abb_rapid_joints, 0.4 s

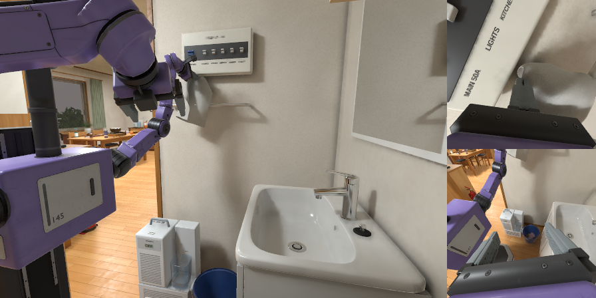R joints 154 29 44 76 50 -101 129, 449 -55 1207, -23 83 -50, 93 33 13, 94. L joints 151 65 113 61 -32 117 -101, 238 757 1411, 25 94 -22, 30 -30 -91, 2. Torso joints 585. Camera 706 -500 1203, -23 96 -16, 97 23 0
T_ROB_R: MoveAbsJ [154.1,29.1,44.3,76.0,50.1,-101.1,128.9], vmax, fine, tool0;
T_ROB_R: g_MoveTo 94.0;
T_ROB_L: MoveAbsJ [150.7,65.4,113.5,61.4,-32.5,116.9,-100.6], vmax, fine, tool0;
T_ROB_L: g_MoveTo 2.3;
Set_torso [584.5];

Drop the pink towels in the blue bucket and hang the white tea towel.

T_ROB_R: MoveAbsJ [154.1,29.1,44.4,76.0,50.2,-101.1,129.0], vmax, fine, tool0;
T_ROB_L: MoveAbsJ [149.6,68.3,112.8,60.1,-35.6,126.7,-90.0], vmax, fine, tool0;
T_ROB_L: g_MoveTo 0.0;
